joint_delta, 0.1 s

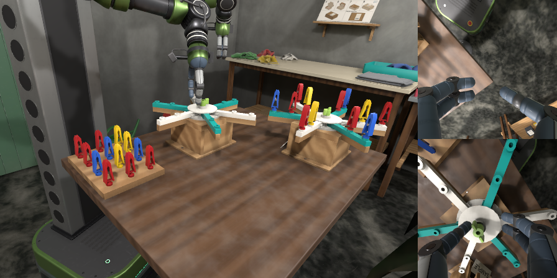R joints -54 13 67 -38 -91 -71, 391 86 137, 0 0 -100, -62 78 0, 52, tips 0 -36 145, 12 32 146, -12 33 146. L joints 32 -13 106 -40 -91 -95, 303 441 206, 0 0 -100, -47 88 0, 37, tips 0 28 130, 12 -27 131, -12 -26 131. Torso joints 833. Base. Camera 770 -590 354, -40 82 -42, 89 46 5

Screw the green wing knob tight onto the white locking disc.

R503496506498503490499t500501500i500500500m500500500 L500500499500500500501t500500500i500500500m500500500 B500500500
